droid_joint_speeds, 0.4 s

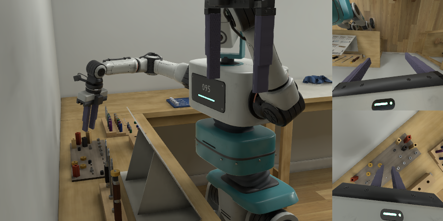R joints 118 84 -114 108 79 -91 -98, 417 -506 144, 14 -22 -97, -86 -51 0, 28. L joints 150 5 112 45 29 116 128, 383 485 508, 0 0 -100, 0 100 0, 128. Torso joints 385. Base. Camera 770 1033 635, -41 -87 -27, -90 43 -2

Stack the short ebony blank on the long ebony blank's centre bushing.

[-0.22, 0.09, 0.00, -0.62, -0.09, 0.21, -0.13, 0.78, 0.00, 0.00, 0.00, 0.00, 0.00, 0.00, 0.00, 0.00, 0.000, 0.000, 0.000, 0.000]
